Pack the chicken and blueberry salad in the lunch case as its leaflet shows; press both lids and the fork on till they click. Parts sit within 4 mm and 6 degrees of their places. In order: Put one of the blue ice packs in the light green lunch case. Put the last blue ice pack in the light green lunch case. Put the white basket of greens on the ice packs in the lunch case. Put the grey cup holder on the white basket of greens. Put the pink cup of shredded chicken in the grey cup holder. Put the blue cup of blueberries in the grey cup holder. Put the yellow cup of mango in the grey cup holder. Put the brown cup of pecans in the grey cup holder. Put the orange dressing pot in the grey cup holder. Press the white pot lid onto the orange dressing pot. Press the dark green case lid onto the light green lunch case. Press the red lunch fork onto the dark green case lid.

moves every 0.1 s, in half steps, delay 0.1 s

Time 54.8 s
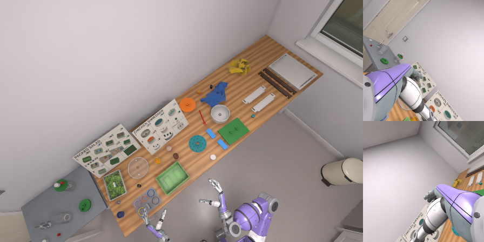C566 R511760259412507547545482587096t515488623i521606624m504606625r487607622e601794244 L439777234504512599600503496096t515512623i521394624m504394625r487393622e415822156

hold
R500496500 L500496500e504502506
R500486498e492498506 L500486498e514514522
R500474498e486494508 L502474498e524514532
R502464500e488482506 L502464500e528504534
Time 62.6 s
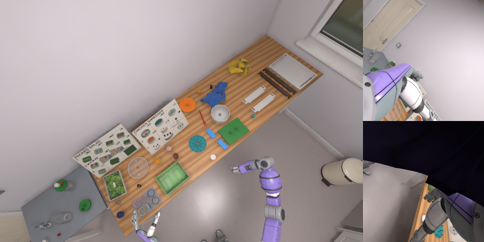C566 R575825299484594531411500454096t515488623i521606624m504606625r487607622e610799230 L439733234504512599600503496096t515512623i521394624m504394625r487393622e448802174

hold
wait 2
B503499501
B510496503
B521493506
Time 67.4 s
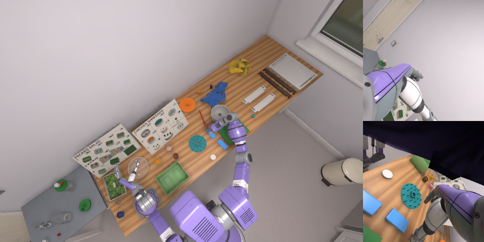C566 R533832375480594528418500443055t515497625i515590626m506543575r490540566e577801310 L407733291490512599600503509096t515512623i521394624m504394625r487393622e424802233

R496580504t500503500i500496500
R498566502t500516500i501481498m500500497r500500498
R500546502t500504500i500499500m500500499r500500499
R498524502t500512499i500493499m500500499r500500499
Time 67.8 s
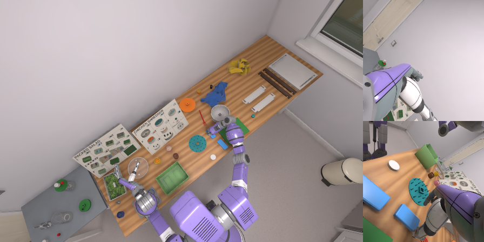C566 R532849375480594528418500443040t515507625i515580625m506543574r490540566e574806309 L407733291490512599600503509096t515512623i521394624m504394625r487393622e424802233

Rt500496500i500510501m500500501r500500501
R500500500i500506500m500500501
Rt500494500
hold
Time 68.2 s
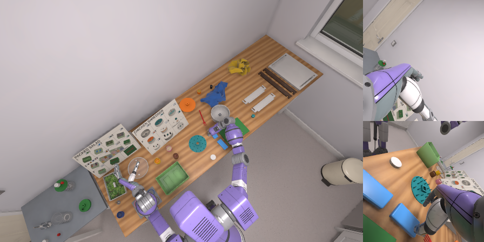C566 R532852376480594528418500443037t515511625i515583626m506543574r490540566e573807308 L407733291490512599600503509096t515512623i521394624m504394625r487393622e424802233

R502498502t500501500i500499500
R512498508500504500500t500501500
R524500516500506500500
R530500518500506500500
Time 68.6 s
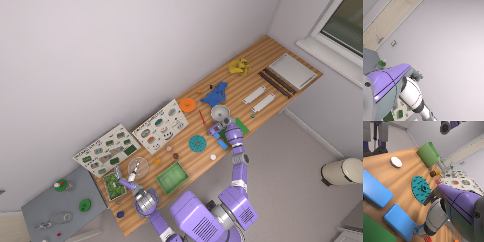C566 R533852376481594528417500444039t515510625i515584625m506543574r490540566e573806309 L407733291490512599600503509096t515512623i521394624m504394625r487393622e424802233

R528500518500506500500
R516500512
hold
R500500500
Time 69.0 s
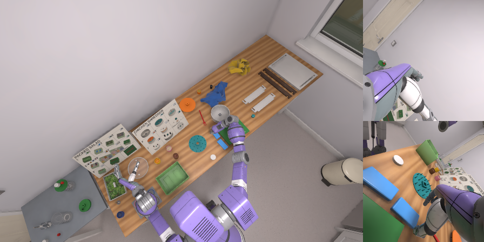C566 R539852380482594529415500447038t515510625i515583625m506543574r490540566e573803310 L407733291490512599600503509096t515512623i521394624m504394625r487393622e424802233

hold
R500502500
R500514502
R500528502
R500536502
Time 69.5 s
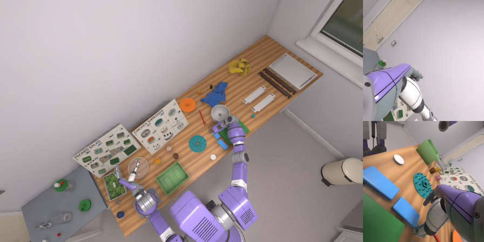C566 R539853380482594529415500447038t515510625i515583625m506543574r490540566e572803311 L407733291490512599600503509096t515512623i521394624m504394625r487393622e424802233

R500540504
R498536504
R498526504
R500512502
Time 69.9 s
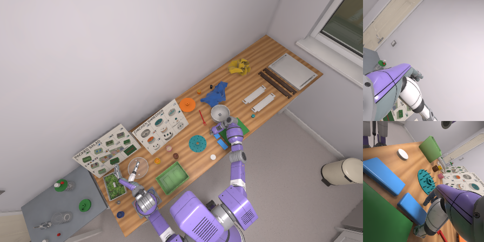C566 R538861381481594529415500447038t515510625i515583625m506543574r490540566e568802312 L407733291490512599600503509096t515512623i521394624m504394625r487393622e424802233

hold
hold
Rt500502500i500497500
Rt500504500i500495500
Ri500495500
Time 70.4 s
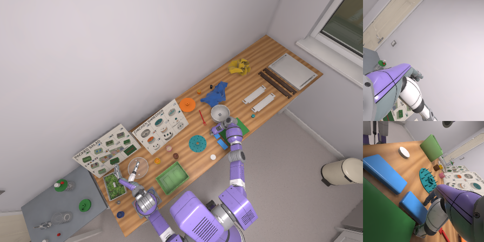C566 R538863381482594529415500447038t515510625i515583625m506543574r490540566e567802313 L407733291490512599600503509096t515512623i521394624m504394625r487393622e424802233

Rt500504500i500495500
Rt500504500i500495500
Ri500495500
Rt500504500i500495500
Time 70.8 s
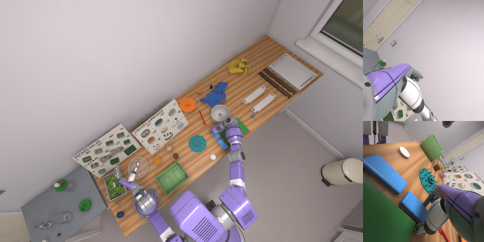C566 R538863381482594529415500447030t515515625i515576625m506543574r490540566e567802313 L407733291490512599600503509096t515512623i521394624m504394625r487393622e424802233

Rt500504500i500495500
Rt500504500i500495500
Rt500506499i500494499
Rt501521495i502479494m500500498r500500498
Rt503535489i505467487m500500497r500500497
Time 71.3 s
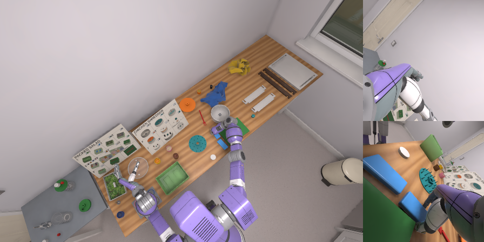C566 R538863381482594529415500447024t515519625i515572626m506543574r490540566e567802313 L407733291490512599600503509096t515512623i521394624m504394625r487393622e424802233

R500498500t504539486i506463484m500500497
R500484500t504539486i505462484m500500497r500500497
R498468498m500500497r500500497
R490450490498500500500m500500497
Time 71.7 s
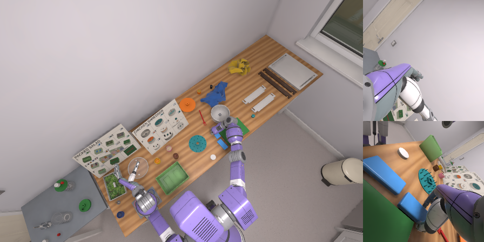C566 R538860381482594529415500447022t514520624i515570625m506543570r490540562e567802312 L407733291490512599600503509096t515512623i521394624m504394625r487393622e424802233

R478436478m500500497r500500497
R460432460498498500500
R446438444t505539485m500500497r500501497
R437448435498498500500
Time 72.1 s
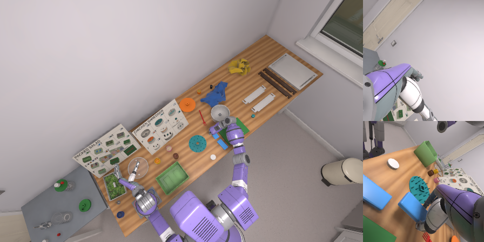C566 R532847375482594528416500447022t515520624i514570625m506543567r490540559e575806308 L407733291490512599600503509096t515512623i521394624m504394625r487393622e424802233

R433458431498496500500
R429464429m500501498r500501499e510520482
R427466427
R427470425498498502500
